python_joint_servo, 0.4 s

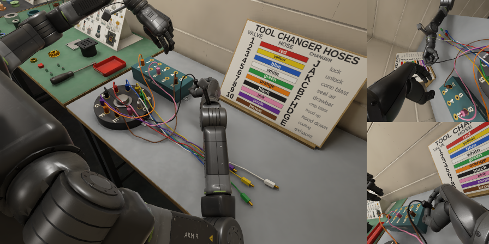R joints 33 28 -36 102 42 -32 73, 554 -19 137, 19 92 -34, 98 -16 10, 3, tips 17 33 106, 18 59 107, 7 45 63, -10 43 56, -22 42 51. L joints 83 39 -60 87 98 -74 -55, 546 121 237, 36 -5 -93, 7 100 -3, 27, tips 15 -26 124, 24 -68 125, 6 -67 125, -10 -40 66, -22 -39 59. Torso joints 314. Base. Camera 17 -406 645, 53 43 -73, 64 -77 0
right.servo_j([0.576, 0.485, -0.636, 1.786, 0.734, -0.558, 1.274])
right.gripper.move(0.003)
right.move_thumb(0.017, 0.033, 0.106)
right.move_index(0.018, 0.059, 0.107)
right.move_middle(0.007, 0.045, 0.063)
right.move_ring(-0.010, 0.043, 0.056)
right.move_little(-0.022, 0.042, 0.051)
left.servo_j([1.444, 0.674, -1.049, 1.513, 1.718, -1.290, -0.965])
left.gripper.move(0.027)
left.move_thumb(0.015, -0.026, 0.124)
left.move_index(0.024, -0.068, 0.125)
left.move_middle(0.006, -0.067, 0.125)
left.move_ring(-0.010, -0.040, 0.066)
left.move_little(-0.022, -0.039, 0.059)
torso.move(0.314)
base.move(0.000, 0.000, 0.000)

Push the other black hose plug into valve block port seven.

right.servo_j([0.429, 0.239, -0.507, 1.780, 0.530, -0.477, 1.409])
right.gripper.move(0.000)
right.move_thumb(0.018, 0.042, 0.102)
right.move_index(0.019, 0.051, 0.104)
right.move_ring(-0.011, 0.043, 0.056)
right.move_little(-0.021, 0.041, 0.051)
left.servo_j([1.488, 0.521, -1.050, 1.412, 1.796, -1.405, -1.118])
left.move_thumb(0.015, -0.026, 0.125)
left.move_middle(0.006, -0.068, 0.125)
left.move_little(-0.021, -0.040, 0.059)
